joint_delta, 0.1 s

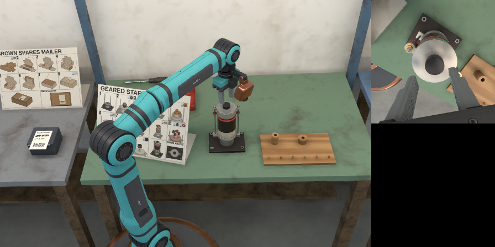R joints 64 -10 98 0 91 92, 276 -443 270, 0 0 -100, 41 -91 0, 44. Base. Camera -961 81 1391, 71 -20 -68, -33 -94 -7

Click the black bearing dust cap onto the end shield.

R525485472500544475500 B500500500
